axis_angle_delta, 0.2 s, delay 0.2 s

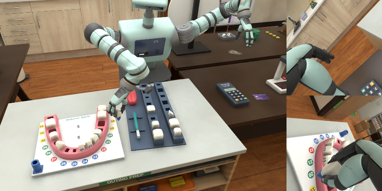R 644 -281 144, -12 -4 -99, 40 -92 -1, 18, tips 13 23 104, 17 54 105, 3 54 105. L 417 414 292, 0 0 -100, -100 0 0, 81, tips 13 10 103, 18 -89 104, 3 -90 105. Base. Camera 1347 -363 733, -79 21 -58, 26 97 0

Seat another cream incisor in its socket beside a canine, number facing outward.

right position: 3.1 -11.4 -0.1; rotation: 0.01 0.00 1.00 20.0; gripper: 0.3; thumb: 0.1 1.6 -0.5; index: 0.0 -1.1 -0.3; middle: 0.1 -0.6 -0.2
left position: 0.0 0.0 0.0
base: 0.0 0.0 0.0
